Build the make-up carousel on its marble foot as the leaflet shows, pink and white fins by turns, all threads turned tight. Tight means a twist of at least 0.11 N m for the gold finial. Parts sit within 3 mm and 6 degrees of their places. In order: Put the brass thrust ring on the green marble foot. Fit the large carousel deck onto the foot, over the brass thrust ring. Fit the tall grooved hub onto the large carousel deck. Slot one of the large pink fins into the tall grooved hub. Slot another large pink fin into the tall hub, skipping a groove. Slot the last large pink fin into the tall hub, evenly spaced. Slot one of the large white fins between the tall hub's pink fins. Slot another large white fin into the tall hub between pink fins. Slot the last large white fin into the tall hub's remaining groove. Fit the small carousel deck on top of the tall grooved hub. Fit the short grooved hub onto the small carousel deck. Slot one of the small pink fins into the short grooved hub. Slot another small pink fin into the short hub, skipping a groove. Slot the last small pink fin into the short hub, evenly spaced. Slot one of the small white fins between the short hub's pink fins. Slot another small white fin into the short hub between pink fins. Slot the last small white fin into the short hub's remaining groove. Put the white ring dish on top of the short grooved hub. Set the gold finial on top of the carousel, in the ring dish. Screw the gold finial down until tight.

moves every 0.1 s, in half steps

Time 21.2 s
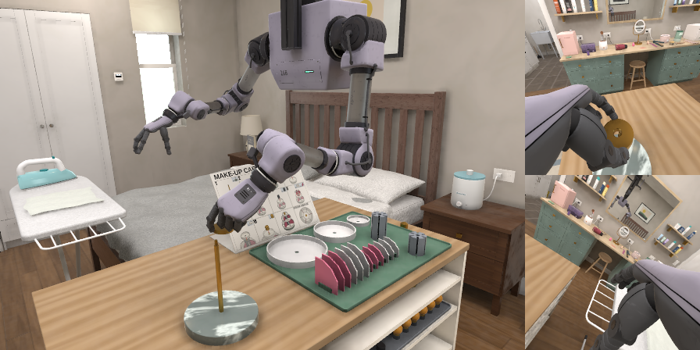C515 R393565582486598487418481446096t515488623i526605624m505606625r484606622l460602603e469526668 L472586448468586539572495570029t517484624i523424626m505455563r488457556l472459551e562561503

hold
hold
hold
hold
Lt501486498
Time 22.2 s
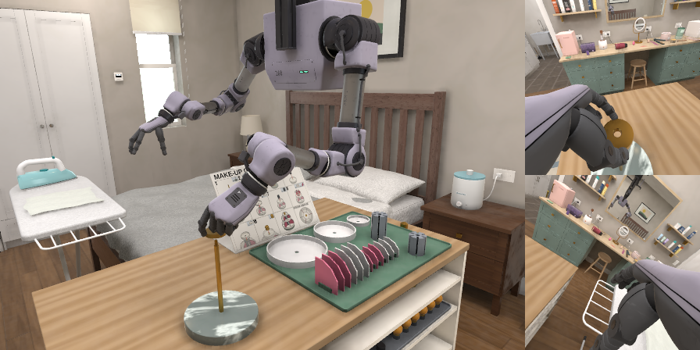C515 R391566582486598487418481446096t515488623i526605624m505606625r484606622l460602603e466526668 L470588447469588537571495570029t516484624i523424626m505455563r488457556l472459551e557561504

L498524501
L502522499499500498500
L500522500
L500522500
L500520500
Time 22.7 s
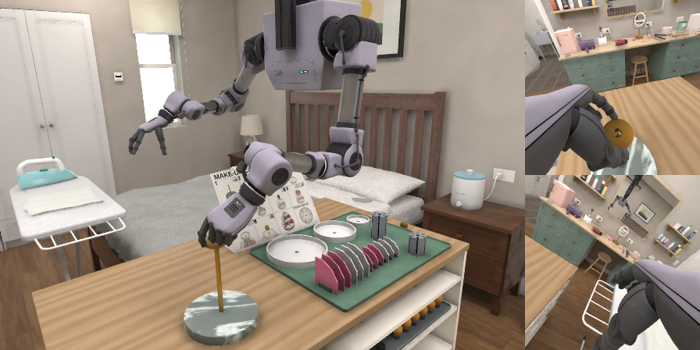C515 R391565582486598487418481446096t515488623i526605624m505606625r484606622l460602603e466526668 L469595447472589536572495570029t516484624i523424626m505455563r488457556l472459551e557561505

L502512499
hold
L499500498
hold
L500502500
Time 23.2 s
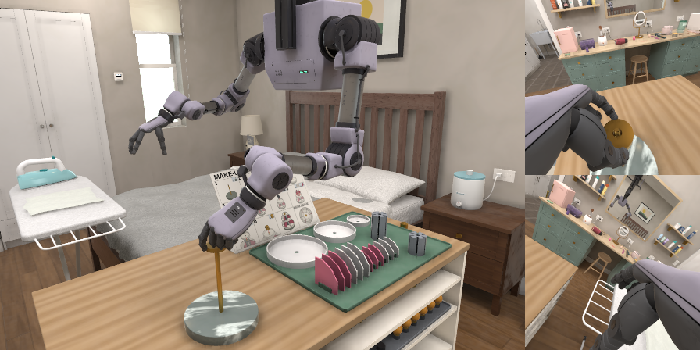C515 R391566582486598487418481446096t515488623i526605624m505606625r484606622l460602603e466526668 L469597447472589536571495570029t516484624i523424626m505455563r488457556l472459551e557561505

L500524500
L498550501
L498572501497500499500
L500582500
L500590500497500499500
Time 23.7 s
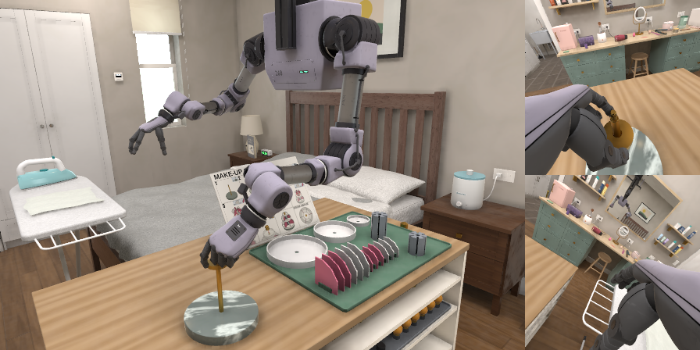C515 R391566582486598487418481446096t515488623i526605624m505606625r484606622l460602603e466526668 L469611447472589535572495570029t516484624i523424626m505455563r488457556l472459551e556562506

L500588500497500499500
L498586501495500498500
L498588501
L500582500497500499500
L500572500497500499500
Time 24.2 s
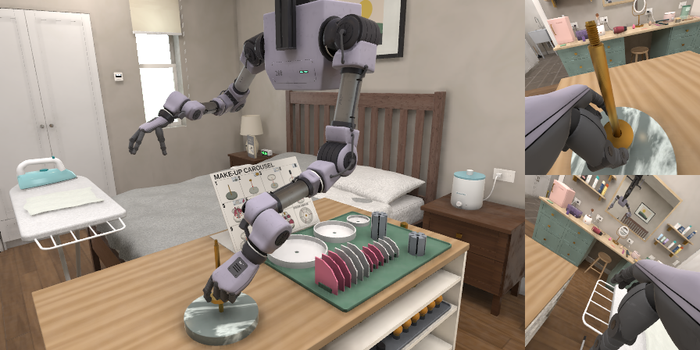C515 R391566582486598487418481446096t515488623i526605624m505606625r484606622l460602603e466526668 L469635448473590533572496569029t516484624i523424626m505455563r488457556l472459551e551560503

L500548500
L500530500
L500514500
hold
hold
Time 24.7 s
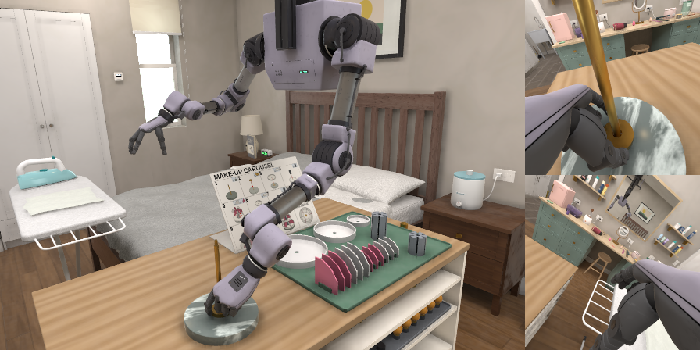C515 R391566582486598487418481446096t515488623i526605624m505606625r484606622l460602603e466526668 L469642447474591532572496569030t516484624i523424626m505455563r488457556l472459551e548559501

Lt502489499i499510498
Lt501496500i500503500
Lt500501500i500499500
hold
Lt500501500
Lt500501500i500499500
Lt500503500i500497500
Lt500507500i501493500m500501503r500501503l500501502
Lt499511500i501492500m500501507r500502506l501502505
Lt499510500m500502507r500503507l501503505
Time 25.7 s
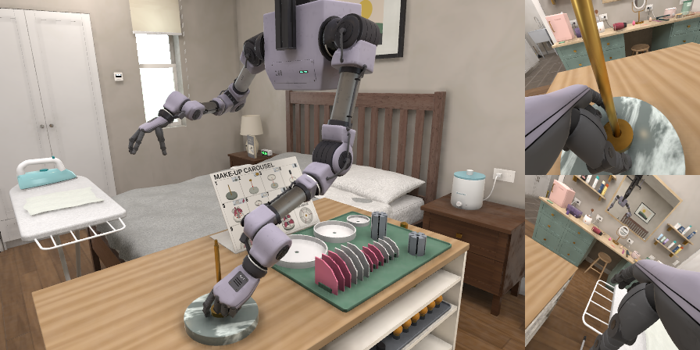C515 R391566582486598487418481446096t515488623i526605624m505606625r484606622l460602603e466526668 L469642448474591532572496569044t516495624i524415626m505457568r488459560l473461554e548559501

Lt499505500m500500506r500502506l500502505
Lt500498500m500500504l500501504
L501498497m500499503r500500502l500500503
L505488491t500497500
L510476484m500500501r500500501
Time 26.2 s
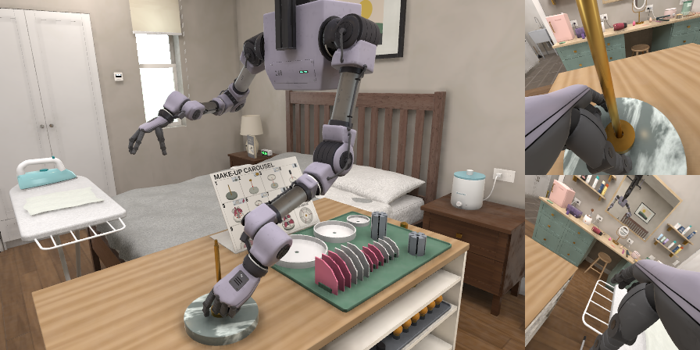C515 R391565582486598487418481446096t515488623i526605624m505606625r484606622l460602603e466526668 L470640446474591532572496569044t515494624i524414626m505456574r489460565l473463559e549559501

L517468479
L519466478
L515468480
L512474483
L507484490
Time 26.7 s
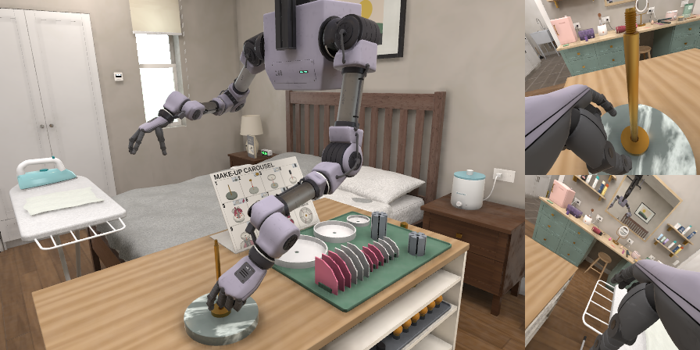C515 R391566582486598487418481446096t515488623i526605624m505606625r484606622l460602603e466526668 L474633441474591532572496570044t515494624i524414626m505457574r489460566l473463559e555560499

hold
hold
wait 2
Lt500502500i500497500m500500504
Lt500507501i501491501m500495523
Lt500513500i501485500m500472544
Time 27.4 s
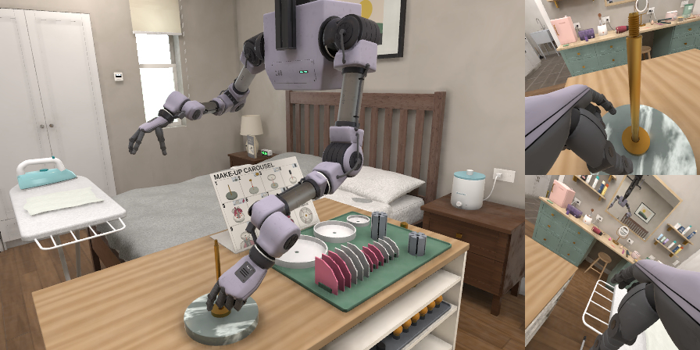C515 R391566582486598487418481446096t515488623i526605624m505606625r484606622l460602603e466526668 L474632441474591532572496569054t515499625i525406627m505455591r489460566l473463559e555560499

Lt500515498i501486498m500448542
Li501491498m500446524
Lm500467506
Lm500485500
hold
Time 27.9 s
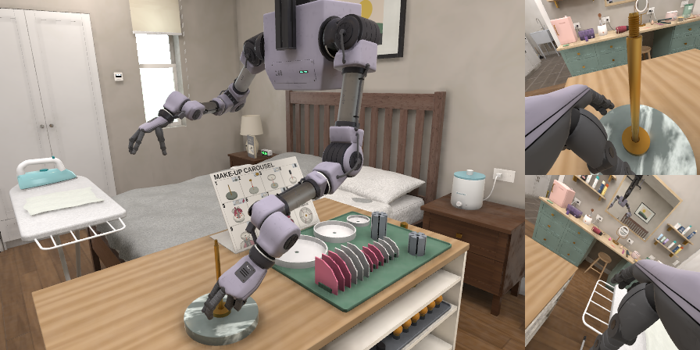C515 R391566582486598487418481446096t515488623i526605624m505606625r484606622l460602603e466526668 L474632441474591532572496569096t515512623i526395625m505395625r489460566l473463559e555560499

hold
hold
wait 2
L521490502498502501500t500491502i500504501m500504500
L547480507496506500500t500488501i499507500m500508500
L581478518493518499500t500486501i499509500m500510500
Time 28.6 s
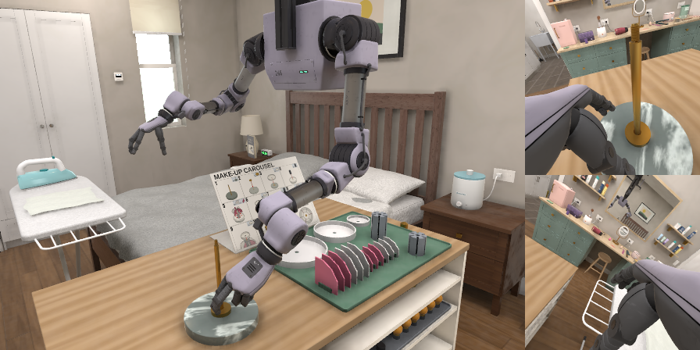C515 R391565582486598487418481446096t515488623i526605624m505606625r484606622l460602603e466526668 L480630442475592531574498567086t515502624i525403626m505400625r489460566l473463559e560561500

L600480531489532501500t500488500i499508499m500510500
L603482548484542503500t500489500i499508499m500510500
L602486565482548504500t500489500i499509500m500511500
L589492585481552506500t500489500i499510500m500511500
L580494602480558509500t500489500i499510500m500511500
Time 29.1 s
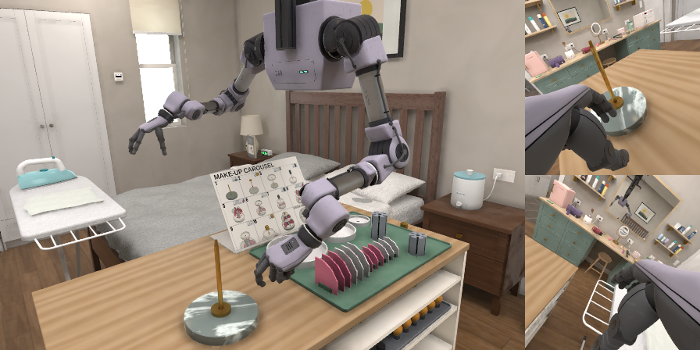C515 R391566582486598487418481446096t515488623i526605624m505606625r484606622l460602603e466526668 L504626456483595524593507537056t515486624i524416625m505416625r489460566l473463559e590559506

L568496614480562514500t500491500i499510500m500510500
L558500623481566517500t500491500i499510500m500511500
L550504629482566519500t500491500i499511500m500511500
L542506630485562520500t500491500i499511500m500511500
L538508632488558521500t500497500i500505500m500505500
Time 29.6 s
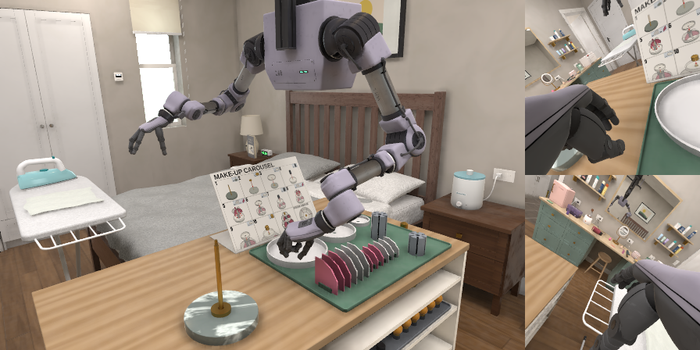C515 R391566582486598487418481446096t515488623i526605624m505606625r484606622l460602603e466526668 L520626490480596517594524474021t515471625i522434625m505435625r489460566l473463559e607553519

L538510628492556521500t500497500i500505500m500504500
L540516622496550520500t500498499i500502499
L541518613497540517500t500493498i500504499m500504499r500500498l500500498
L536518589498526510500t499500500i500500501m500501500r500500501l500500501
L529516559500512504500t500496499i500502500m500502499r500500499l500499500
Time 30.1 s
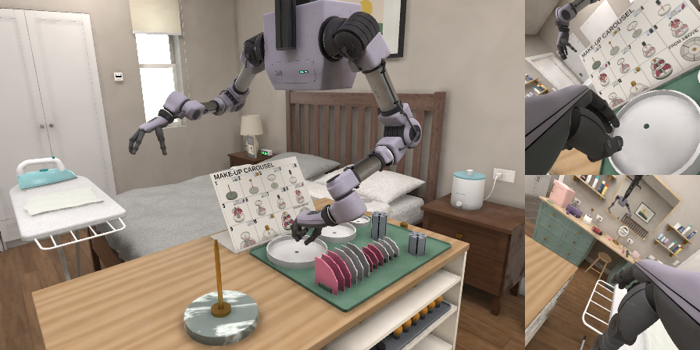C515 R391566582486598487418481446096t515488623i526605624m505606625r484606622l460602603e466526668 L529630518473594520575534443014t515467624i522437625m505438625r489460566l473463559e610549535

L515512528t500503501i500499500m500499500r500500501l500500501
Lt500502501i500500499
Li500499501m500499501
hold
B499500501
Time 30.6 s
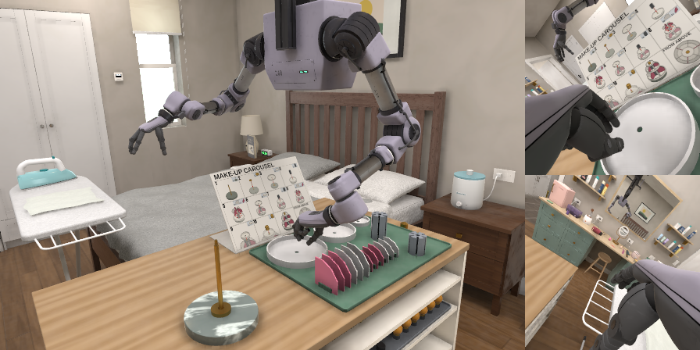C515 R391566582486598487418481446096t515488623i526605624m505606625r484606622l460602603e466526668 L531631520473594520575534443016t515469625i522437626m505437625r489460566l473462560e610548537

B498501510
B495501527
B492502545
B489502557
B488502563
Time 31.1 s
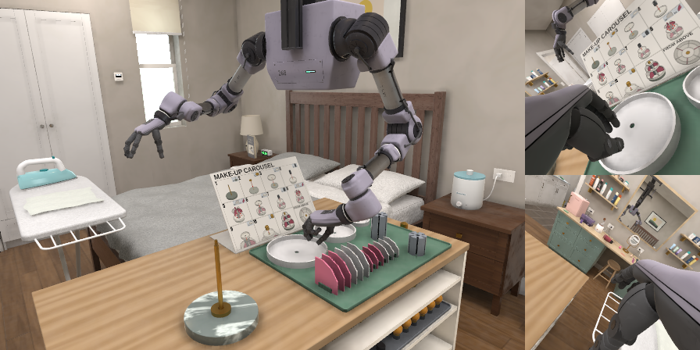C515 R394566563488598486426481435096t515488623i526605624m505606625r484606622l460602603e458526660 L540631521470594517582534454016t515469625i522437626m505437625r489460566l473462560e616548546

B489502560
B491501548
B494501531
B497500514
hold
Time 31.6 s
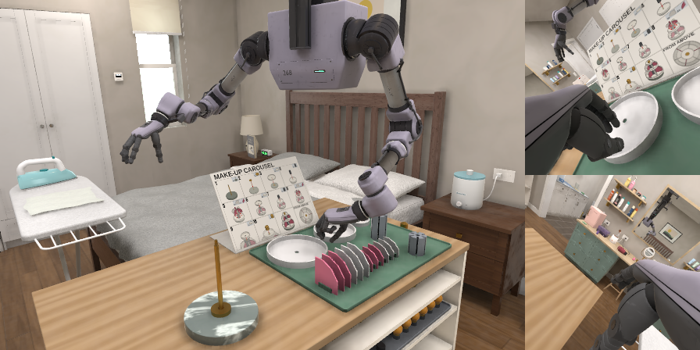C515 R399566546490598484435481426096t515488623i526605624m505606625r484606622l460602603e448526649 L550631523468594513587534464016t515469625i522437626m505438625r489460566l473462560e622548560

hold
hold
hold
L500520500
L501542502
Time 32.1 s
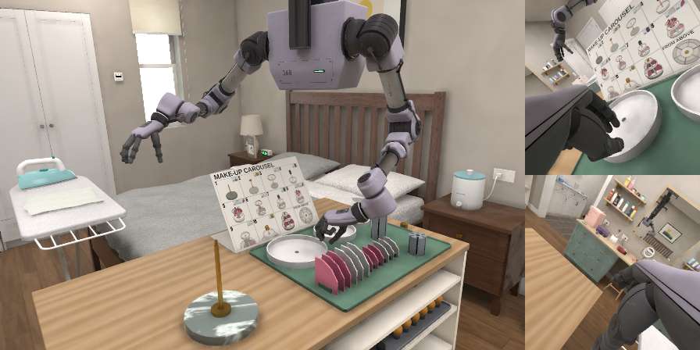C515 R398566547490598484435481427096t515488623i526605624m505606625r484606622l460602603e448526649 L549634523468594513587534464016t515469625i522437626m505438625r489460566l473462560e621549559

L499552503
L500550500
L500542500
L500532500
L500516500
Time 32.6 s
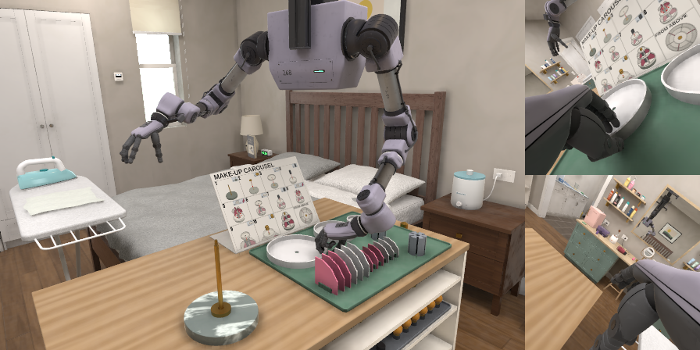C515 R398566547490598484435481427096t515488623i526605624m505606625r484606622l460602603e448526649 L549645524468594513587534464016t515469625i522437626m505438625r489460566l473462560e616553555

hold
L502500499
hold
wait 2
Lt500495500i499505500m500504500
Lt500494500i499507500m500505500
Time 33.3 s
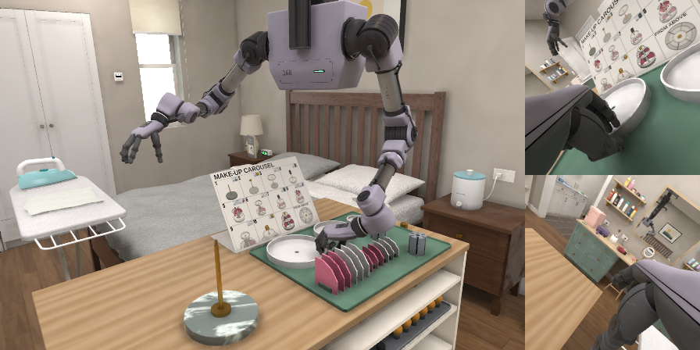C515 R398566547490598484435481427096t515488623i526605624m505606625r484606622l460602603e448526649 L549645523468594513587534464014t515468625i522438626m505438626r489460566l473462560e616553555

Lt500494500i499507499m500505500
Lt500494500i499508499m500506500
Lt500495500m500506500
Lt500499500i500501500m500506500
Lt502482493i499510496m500508496r500500499l500500499
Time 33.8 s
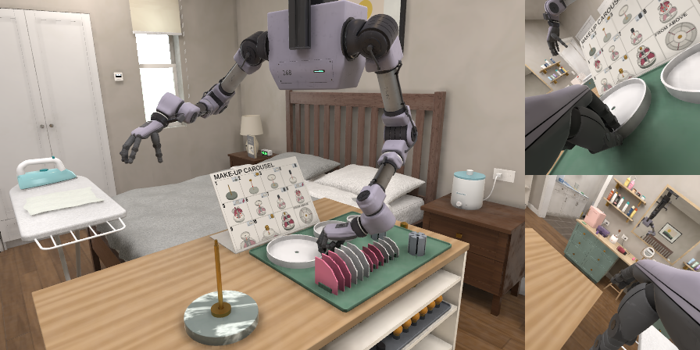C515 R398565547490598484435481427096t515488623i526605624m505606625r484606622l460602603e448526649 L549645523468594513587534464001t515462625i521445626m505446627r489460566l473462559e616553555

Lt505466483i499518492m500515491r500500497l500500497
Lt507456472i498524487m500520485
Lt507458473r500500497l500500497
L500494500502502504500i498526487m500522486r500500497
L500486500505502511500t508459475r500500497l500500498
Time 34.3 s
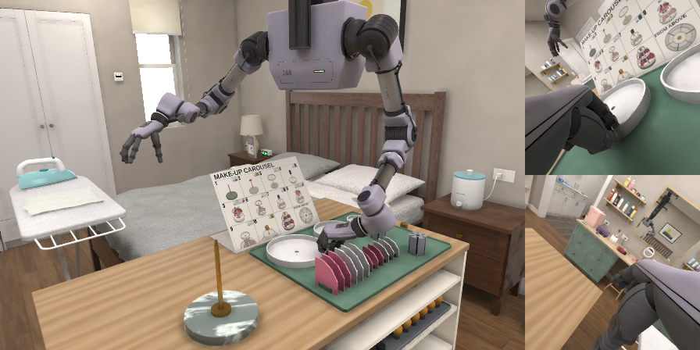C515 R398565547490598484435481427096t515488623i526605624m505606625r484606622l460602603e448526649 L549645524468594513587535464000t514458624i521446626m505446626r489460562l473462556e616553555

L504478498508500518500r500500497l500500498
L504472498511500524500
L504458498511500524500t508460475i498527486m500523485r500499497l500499498
L502444495510500522500
L495430489507498516500
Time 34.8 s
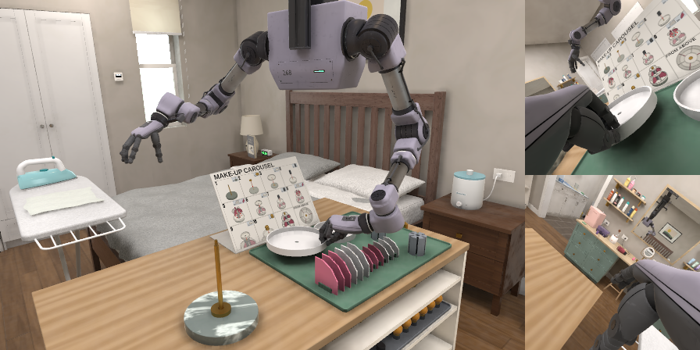C515 R398566547490598484435481427096t515488623i526605624m505606625r484606622l460602603e448526649 L549633523451585521578553468000t514458624i521445626m505445626r488459557l473462553e624551550

L486418478504494509500m500524484r500499499l500499499
L474412468502490504500
L466412459502488504500
L459420448500486504500r500499499l500499499
L454426442499484503500
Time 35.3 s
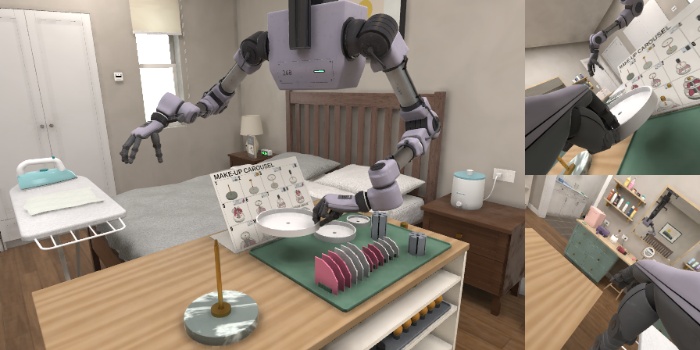C515 R398566547490598484435481427096t515488623i526605624m505606625r484606622l460602603e448526649 L541611512448584516580555476000t514458624i521445626m505445626r488458556l472460551e632546549

L449430437501482502500
L448436434501482502500
L444440431499482503500
L444444431499482503500
L443448429499482503500
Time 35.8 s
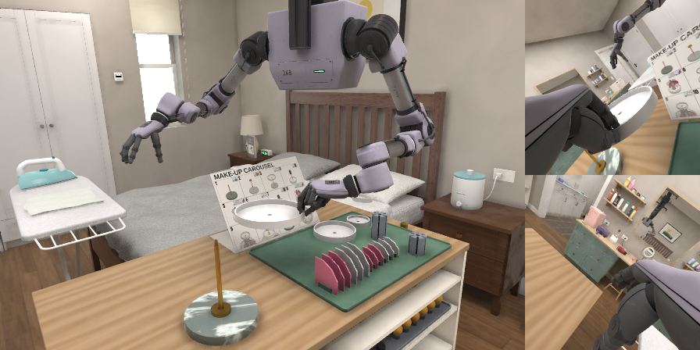C515 R398566547490598484435481427096t515488623i526605624m505606625r484606622l460602603e448526649 L527596494446584508583555489000t514458624i521445626m505445626r488457556l472460551e626551545

L443452427499482503500t509461476m500525483
L440454426499482503500
L439458424499482503500
L437462421499482503500
L440466422499482503500
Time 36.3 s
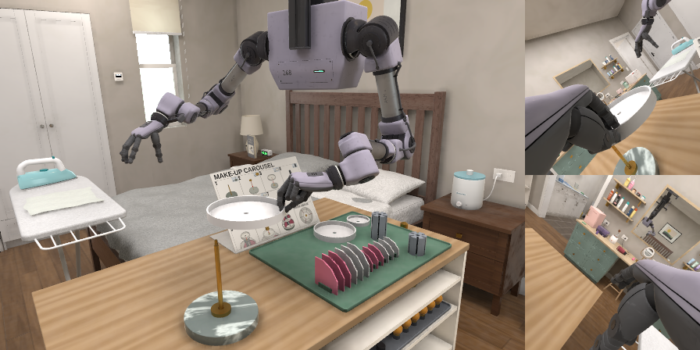C515 R398566547490598484435481427096t515488623i526605624m505606625r484606622l460602603e448526649 L511585474445583499583555502000t514458624i521445626m505445626r488457556l472460551e608559538

L437470421498484501500
L437478421498486501500
L443488427500488500500
L453500440499492503500
L466510454499494503500
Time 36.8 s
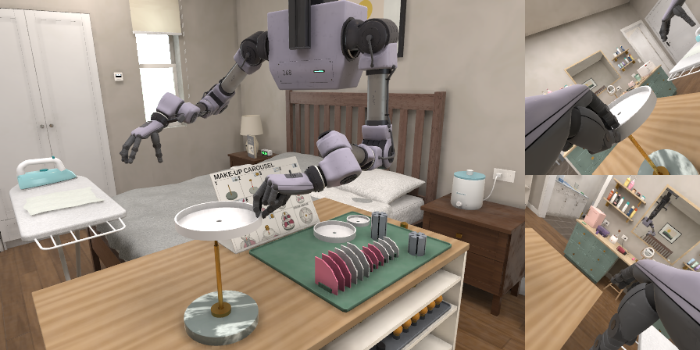C515 R398565547490598484435481427096t515488623i526605624m505606625r484606622l460602603e448526649 L496582455445583494582556510000t514458624i521445626m505445626r488457556l472460551e588563527

L480520472
L490518487
L497510497
hold
hold
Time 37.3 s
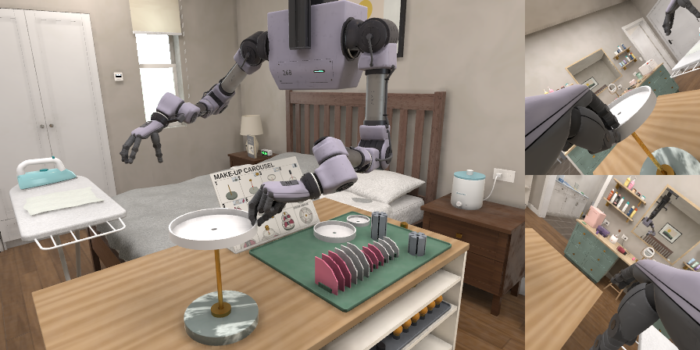C515 R398566547490598484435481427096t515488623i526605624m505606625r484606622l460602603e448526649 L494585453445583493582555511000t514458624i521445626m505445626r488457556l472460551e585563524

L504512494502502499500t509461477i498528485m500525482
L506526489505504498500
L505528491
L503526497503502501500
L501524502
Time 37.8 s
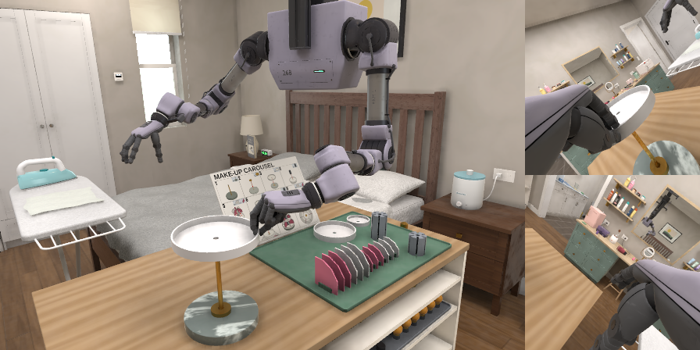C515 R398566547490598484435481427096t515488623i526605624m505606625r484606622l460602603e448526649 L495591451446584497584554511000t515458624i521445626m505445626r488457556l472460551e586562521

L502520499
L502514499
L500508500
L498506501
L497504499
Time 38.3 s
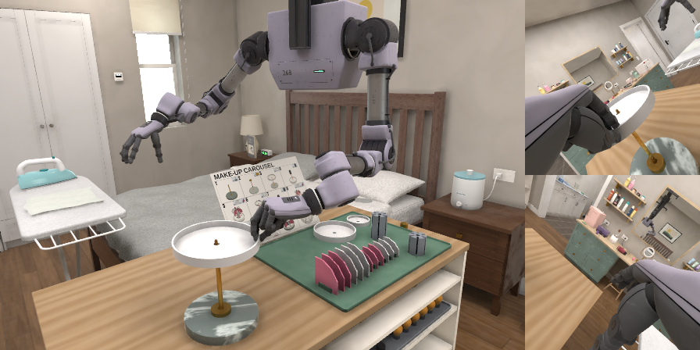C515 R398566547490598484435481427096t515488623i526605624m505606625r484606622l460602603e448526649 L495595451446584497584554511000t515458624i521445626m505445626r488457556l472460551e586562521

L497504499
L497504499
L500504500
L502504499
hold
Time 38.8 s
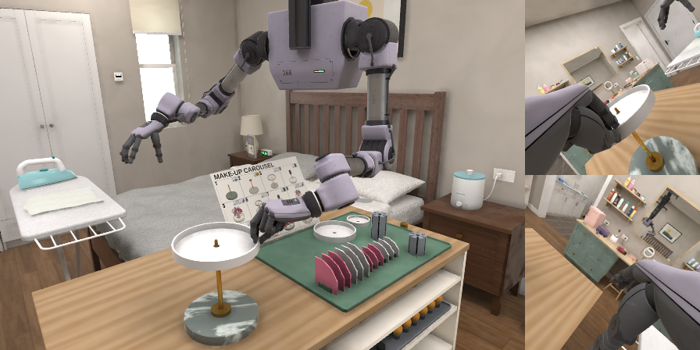C515 R398566547490598484435481427096t515488623i526605624m505606625r484606622l460602603e448526649 L495596451446584497584554511000t515458624i521446626m505445626r488457556l472460551e586562520

L500500500
hold
hold
L500522500
L500548500
L500568500500498500500
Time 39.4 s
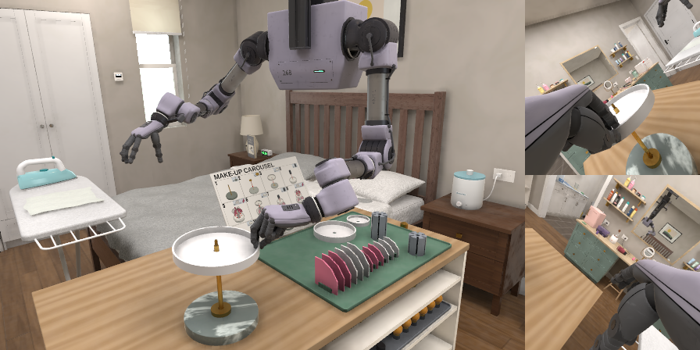C515 R398566547490598484435481427096t515488623i526605624m505606625r484606622l460602603e448526649 L495601451446584497584554511000t515458624i521446626m505445626r488457556l472460551e585562520

L500576500
L500580500
L500582500497500499500
L500580500
L501580502
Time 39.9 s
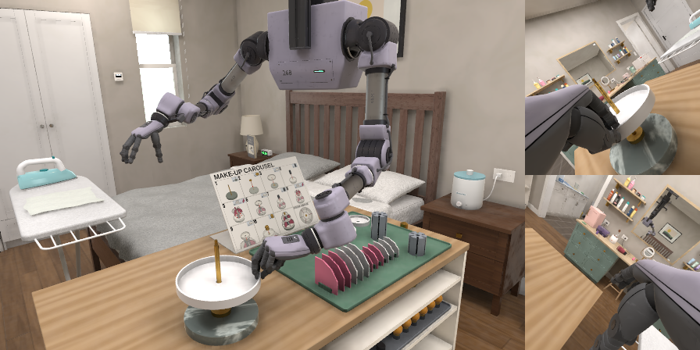C515 R398566547490598484435481427096t515488623i526605624m505606625r484606622l460602603e448526649 L495622451447585496584553511000t515458624i521446626m505445626r488457556l472460551e582562515

L500574500500498500500t508462478i498528485m500526482
L501562497
L500544500500500500500
L502526499
hold
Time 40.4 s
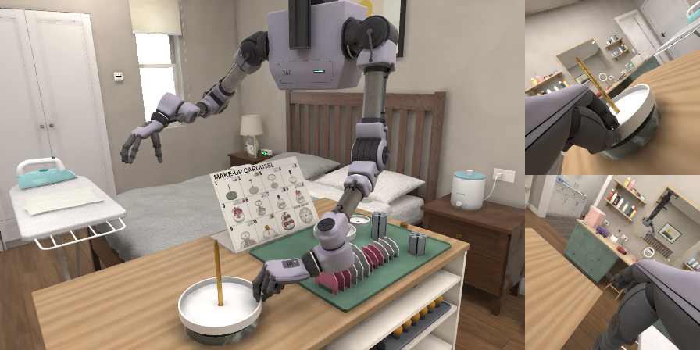C515 R398566547490598484435481427096t515488623i526605624m505606625r484606622l460602603e448526649 L495637452448585496585552511000t515458624i521446626m505446626r488457556l472460551e576559507

hold
L500498500
hold
L500500500500500500500t506470485i498522490m500520487
Lt502489496i499508497m500507496
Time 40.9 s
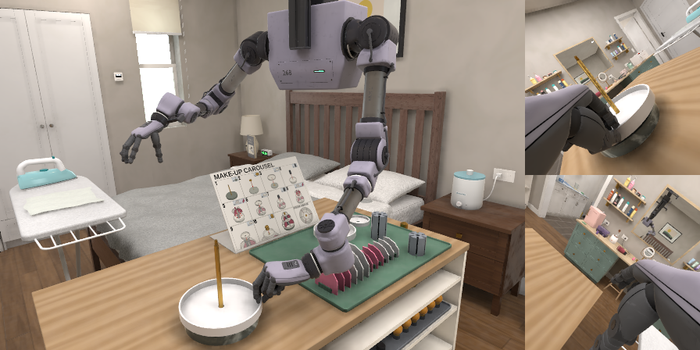C515 R398566547490598484435481427096t515488623i526605624m505606625r484606622l460602603e448526649 L495638452448586496585552511000t515459624i521446626m505445626r488457556l472460551e576559506

L499498498500500500500t500501500i500499500m500499500
hold
hold
L501500502t500500499i500500499m500500499
Lt500502499i500498499m500498499
Lt501507500i501494499m500494499r500501503l500501502
